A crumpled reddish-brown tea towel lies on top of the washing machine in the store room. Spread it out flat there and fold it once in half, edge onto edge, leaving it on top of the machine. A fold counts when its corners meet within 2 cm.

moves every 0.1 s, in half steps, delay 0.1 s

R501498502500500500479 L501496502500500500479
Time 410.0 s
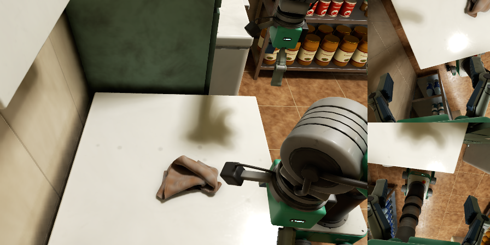C549 R562608393500600500509500600116e590540472 L538607290500600500509500600116e606535242

R496502499500496500500 L499498510499502502500
R485510494500488500460 L494500521501504504460
R465524483500476500460 L484502539502510507460
R445540473500464500460 L474504561503514509460
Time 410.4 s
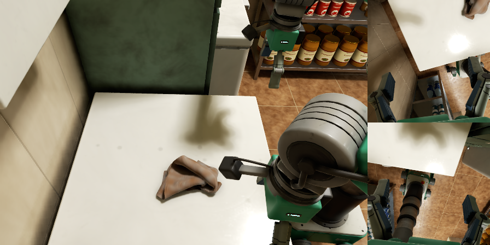C549 R558611390500600500499500600092e587543469 L536607294497600501513499599092e604534245

R429554464499452502460 L465506582503518511463
R416564458498442501460 L459508594504522516460e449498552
R411568457498436501471 L457510602505524518460e447504553
R407570454499436502500 L457510604505526518460e447506557
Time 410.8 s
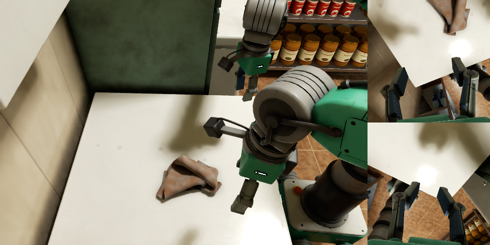C549 R539625381501600500459501591030e577558457 L527610314487599505528499596063e594532256

R414564458499442502500 L459508596506524516471
R427554464499448502500 L465506583506520514500
R444540471499460504500 L475504563505516512500
R465526479499472504500e489564459 L485500544503510509500
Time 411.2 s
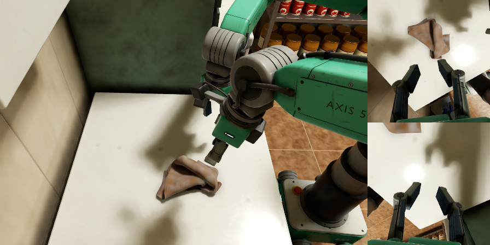C549 R523638373502600500427501569030e572572441 L519612332479597510543500590034e586533267

R482512490499484504500e491562483 L493498525503506505500
R494504500e495538494
hold
hold
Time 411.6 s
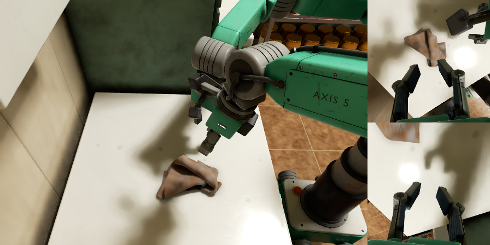C549 R520640372500600500423500563030e571580440 L517613335477597512546500589034e585533269

hold
hold
R503496503
R505494504 L505494504
hold
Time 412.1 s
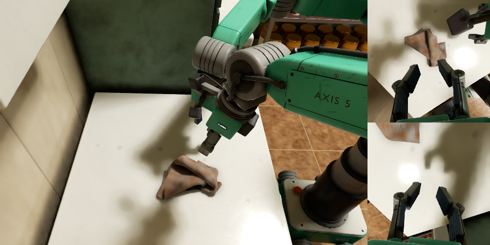C549 R520640372500600500423500563030e571580440 L517612335477597512546500589034e585533269

hold
hold
B500501501
R504496501 B500509510
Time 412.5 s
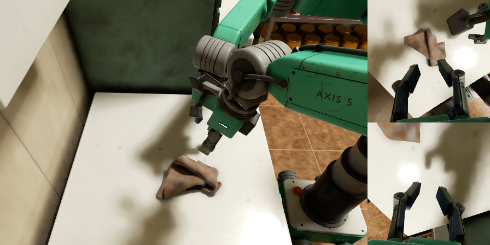C549 R520640372500600500423500563030e571580440 L518612335477597512546500589034e585533269

B499520522
B499527528
B499523524
B500511512
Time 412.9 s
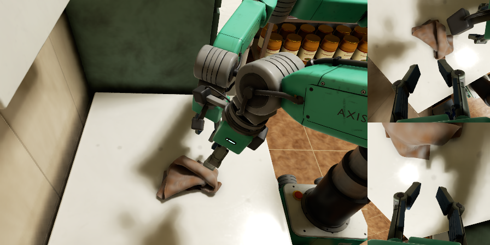C549 R520639355500600499419500558030e566580423 L520612318476597510540500592034e593533254

hold
hold
hold
hold
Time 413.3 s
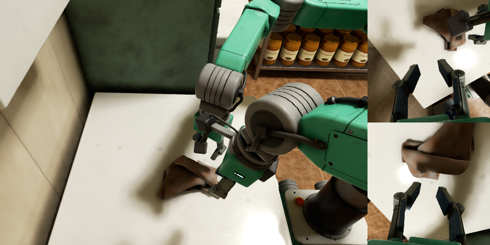C549 R520640352500600500418500558030e565580426 L521612315476597511539499592034e592533255

hold
hold
L502498490
hold
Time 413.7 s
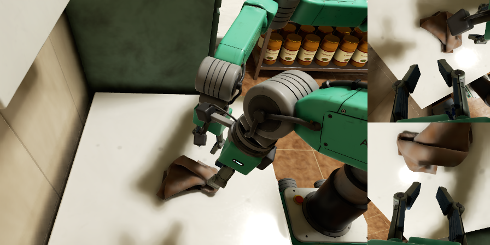C549 R520639352500600500418500557030e566580424 L521612315476597510539500592034e593533254

hold
R502506505 L502496505
R501516503500502500500
R500530500
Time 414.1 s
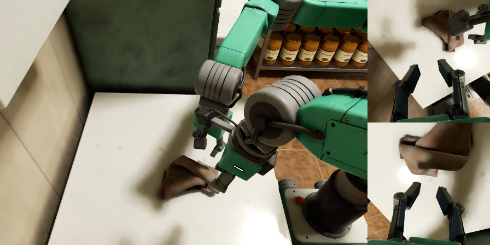C549 R520641351500600500418500558030e566581423 L521612315476597510539499592034e593533254

R499540497500504500500
R501548496
R501548496499502502500
R500538500499502502500
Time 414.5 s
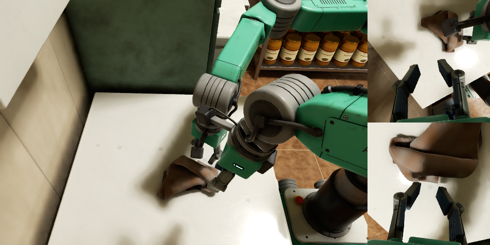C549 R520651350500600500420500559030e565587421 L521612315476597510539500592034e593533254

R501528503
R502516501
R504510501
hold
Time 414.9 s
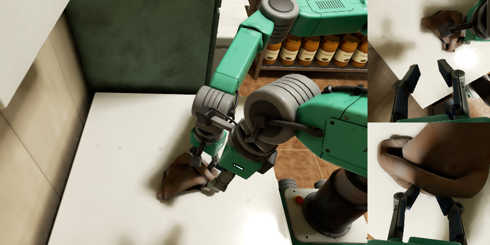C549 R519656350500600500420500560030e565589421 L521612315476597510539500592034e593533254

hold
hold
R503508503501500498490
R503506503501500498490
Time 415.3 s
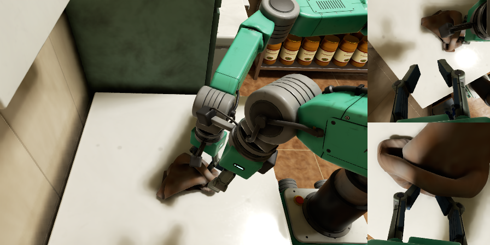C549 R519656350500600500420500560030e566589421 L521612315476597510539500592034e593533254

R504504501500500500490
R504502501500500500490
R503502503500500500490
R503500503500500500490
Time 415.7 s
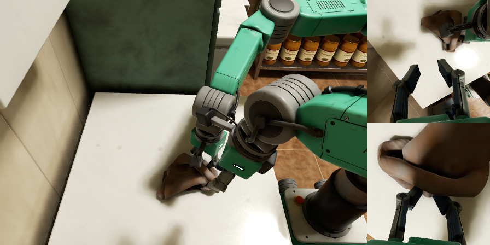C549 R519656350500600500420500560018e566589421 L521612315476597510539500592034e593533254

R503500503500500500494
R503500503500500500495
R503500503
hold
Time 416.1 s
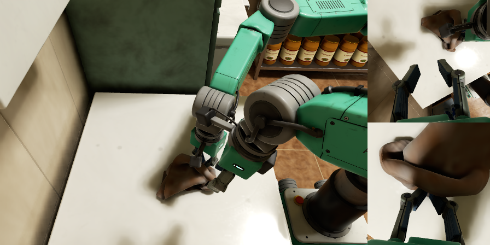C549 R519656350500600500420500560004e565589421 L521612315476597510539500592034e593533254

hold
R503502503
hold
hold
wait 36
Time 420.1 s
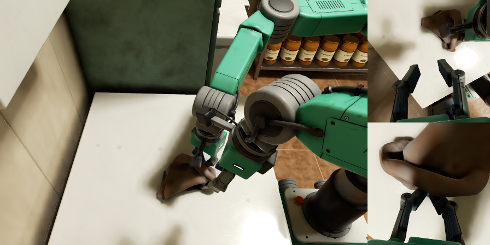C549 R519656350499600500420500560004e565589421 L521612315476597510539500592034e593533254

hold
hold
R503492503
R503476503
R504452501
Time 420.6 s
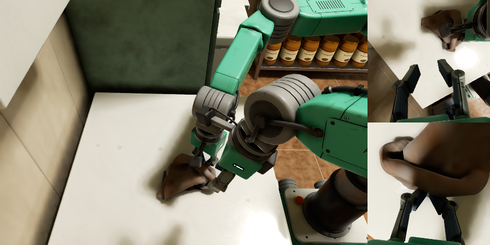C549 R519654350500600500420500560004e565588421 L521612315476597510539500592034e593533254

R504430501
R501414503500504500500 L505496504
R500404506499508502500 L505498508501500503500
R496400509499516504500 L508498514503502508500
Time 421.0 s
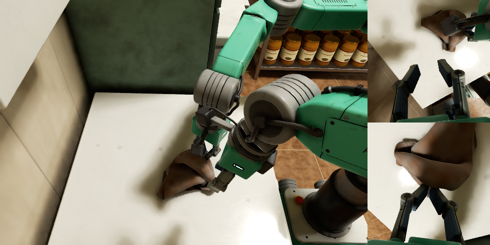C549 R519640350499600500421500562004e566578422 L521612315476597511539499592034e593533254

R493400512496526505500 L510498519506502513497
R492402516495536507500 L513500527508504518497
R488404521495544509500 L513502533509504521500
R485404522494548510500 L514502535509504521500
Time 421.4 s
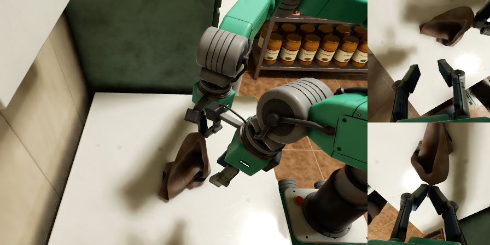C549 R517618353494600498437498578004e568567426 L523613320466593516541499591031e596530254

R485404522494548510500 L516500536509504521500
R485404522494548510500 L516500536509504521500e509482516
R485404522494548510500 L516500536510506523500e509480523
R485404522494548510500 L516502536510506523500e509478531
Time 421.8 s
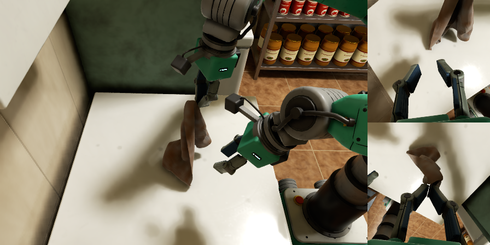C549 R513597357485599497470499595004e571556427 L525614327452585524544500590031e599525258

R488406521494548510500 L517502534509504521500
R488414519494544510500 L516502532508504518500
R492428516495536509500 L513500527509504516500e484516492
R494448510497526507500 L507500520508502512500e482520487
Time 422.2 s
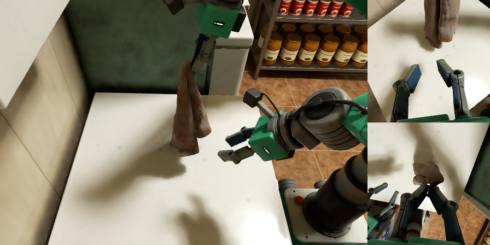C549 R510578361477597498504503600004e576547424 L529615334441575531547500588031e599524261

R496466509499516504500 L505498515505502508500
R500484506499508502500
L503496503
hold
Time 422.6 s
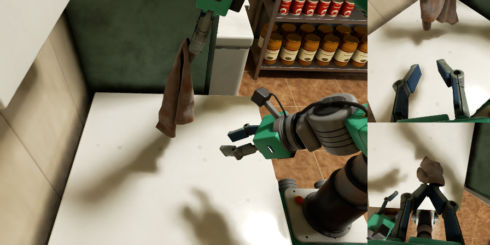C549 R509572362475597500515504599004e577545423 L529615336438571534548500588031e597526259

hold
hold
hold
R503496503
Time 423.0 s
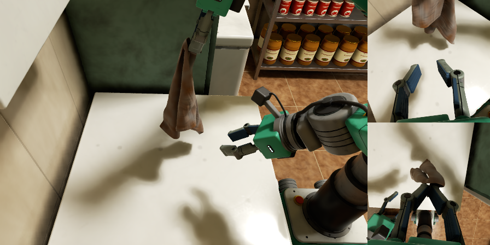C549 R509572362475597500515504599004e577545423 L529615336438571534548500588031e597526259

hold
hold
hold
hold
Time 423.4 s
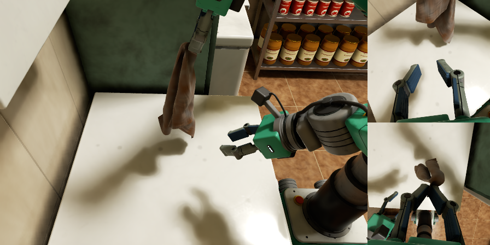C549 R509572362475597500515504599004e577545423 L529615336438571534548500588031e597526259

hold
hold
hold
hold
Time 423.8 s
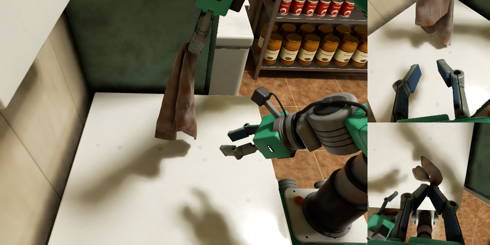C549 R509572362475597500515504599004e577545423 L529615336438571534548500588031e597526259

hold
hold
hold
hold
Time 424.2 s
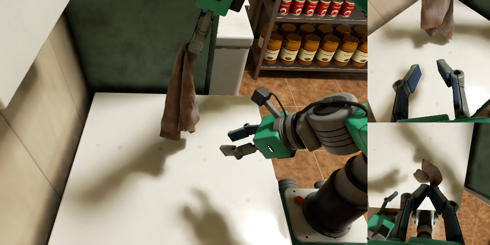C549 R509572362475597500515504599004e577545423 L529615336438571534548500588031e597526259

hold
hold
hold
hold
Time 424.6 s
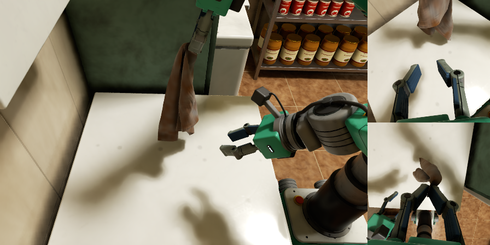C549 R509572362475597500515504599004e577545423 L529615336438571534548500588031e597526259

hold
hold
hold
hold
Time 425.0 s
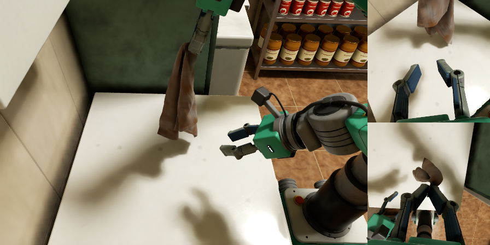C549 R509572362475597500515504599004e577545423 L529615336438571534548500588031e597526259

hold
hold
hold
hold
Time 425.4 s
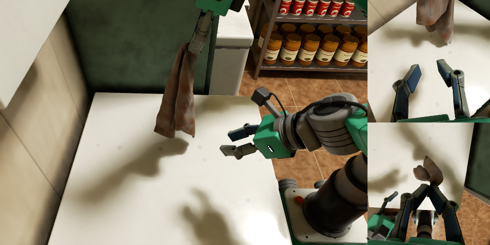C549 R509572362475597500515504599004e577545423 L529615336438571534548500588031e597526259

hold
hold
hold
hold
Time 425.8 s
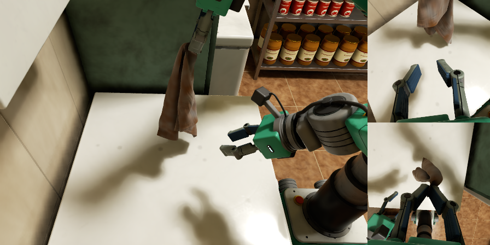C549 R509572362475597500515504599004e577545423 L529615336438571534548500588031e597526259

hold
hold
hold
hold
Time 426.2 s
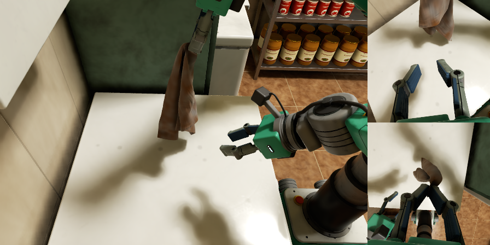C549 R509572362475597500515504599004e577545423 L529615336438571534548500588031e597526259

hold
hold
hold
hold
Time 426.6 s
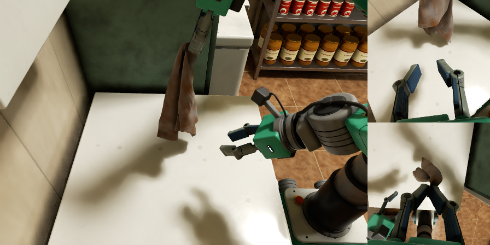C549 R509572362475597500515504599004e577545423 L529615336438571534548500588031e597526259

hold
hold
hold
hold
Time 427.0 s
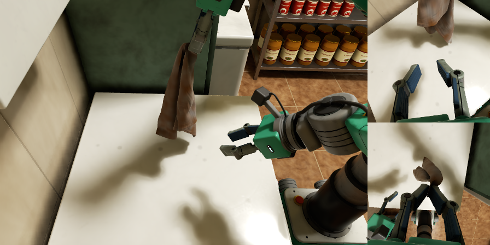C549 R509572362475597500515504599004e577545423 L529615336438571534548500588031e597526259

hold
R503498503497508501500
R503498503496516500500
R503496503494528500500
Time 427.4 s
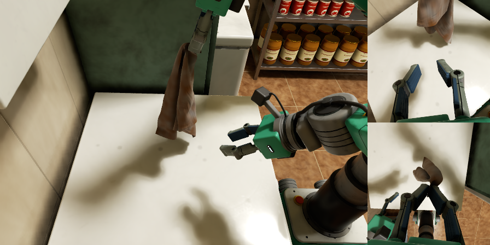C549 R509572363474597500521505598004e577545423 L529615336438571534548500588031e597526259

R504496501489540500500
R504496501487552501500
R503496503485558501500
R503496503483560500500
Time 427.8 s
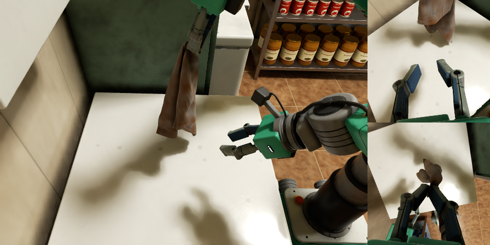C549 R509572362474597501555514583004e578544422 L529615336438571534548500588031e597526259

R503496503482562502500
R503496503484562502500
R503496503485560501500
R503494503485554501500
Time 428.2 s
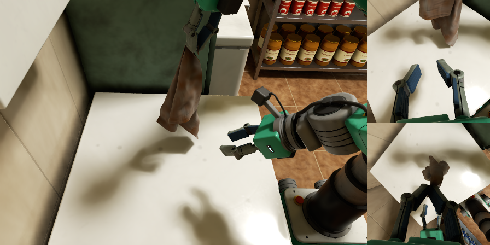C549 R508572362474597501585523547004e578544422 L529615336438571534548500588031e597526259

R503496503487546499500
R503496503491532501500
R503496503494520500500
R505496504497510501500
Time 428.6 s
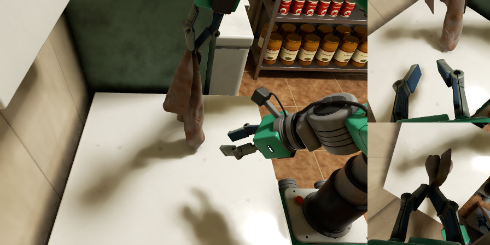C549 R508571363474597500594525521004e578543422 L529615336438571534548500588031e597526259

R505498504500504500500
R503498503
hold
hold
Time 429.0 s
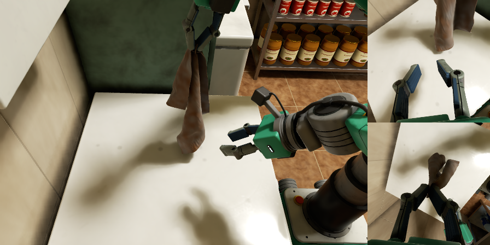C549 R508572363474597501595525520004e578543422 L529615336438571534548500588031e597526259

hold
hold
hold
hold
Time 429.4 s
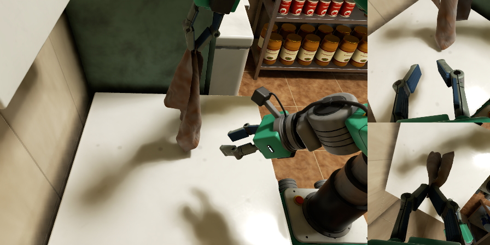C549 R508572363474597501595525520004e578543422 L529615336438571534548500588031e597526259

hold
hold
hold
hold
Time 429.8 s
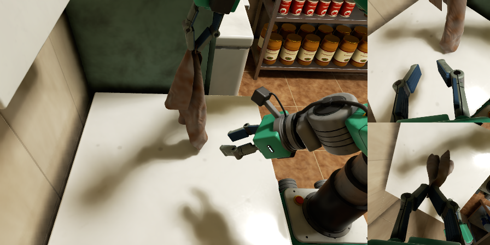C549 R508572363474597501595525520004e578543422 L529615336438571534548500588031e597526259

hold
hold
hold
hold
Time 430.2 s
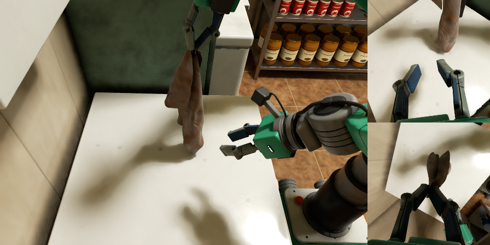C549 R508572363474597501595525520004e578543422 L529615336438571534548500588031e597526259

hold
hold
hold
hold
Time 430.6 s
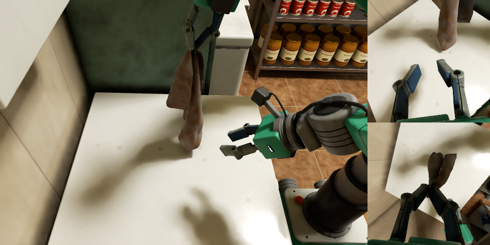C549 R508572363474597501595525520004e578543422 L529615336438571534548500588031e597526259

hold
hold
hold
hold
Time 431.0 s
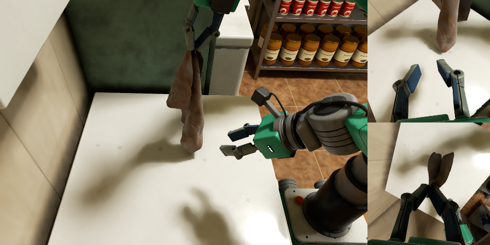C549 R508572363474597501595525520004e578543422 L529615336438571534548500588031e597526259

hold
hold
hold
hold
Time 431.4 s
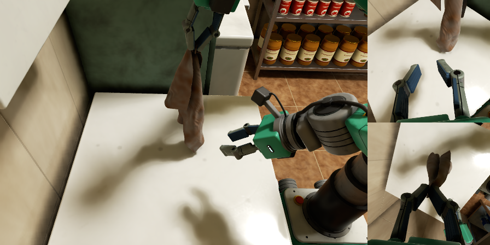C549 R508572363474597501595525520004e578543422 L529615336438571534548500588031e597526259

hold
hold
hold
hold
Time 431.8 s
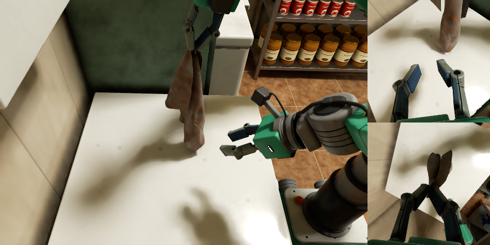C549 R508572363474597501595525520004e578543422 L529615336438571534548500588031e597526259

hold
hold
hold
hold
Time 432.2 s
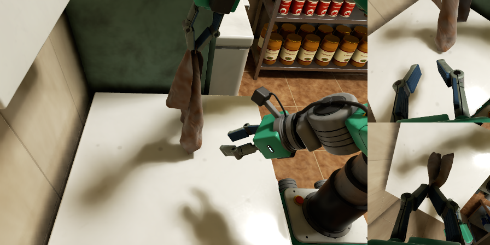C549 R508572363474597501595525520004e578543422 L529615336438571534548500588031e597526259

hold
hold
hold
hold
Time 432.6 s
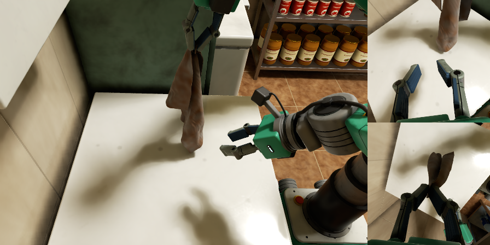C549 R508572363474597501595525520004e578543422 L529615336438571534548500588031e597526259

hold
hold
hold
hold
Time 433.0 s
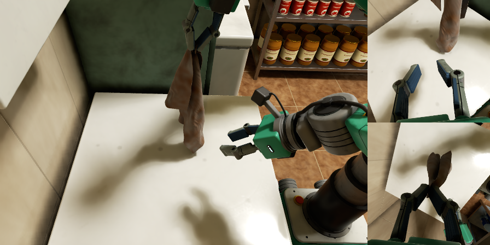C549 R508572363474597501595525520004e578543422 L529615336438571534548500588031e597526259

hold
L492496510500506500500
L480494520501512503500
L464492533501522503500
L451492545501530503500
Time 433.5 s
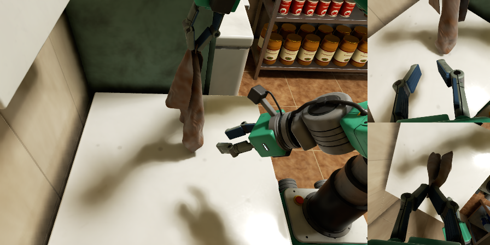C549 R508572363474597501595525520004e578543422 L526614339440570539554500584031e595526262

L444490551503534503500
L447488550505534504500
L460486538502526505500
L476490525500516504500
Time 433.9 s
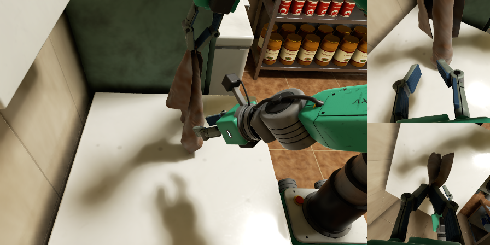C549 R508572363474597501595525520004e578543422 L514613349450568554573500568031e593522281

L491494512501508503500
hold
hold
hold
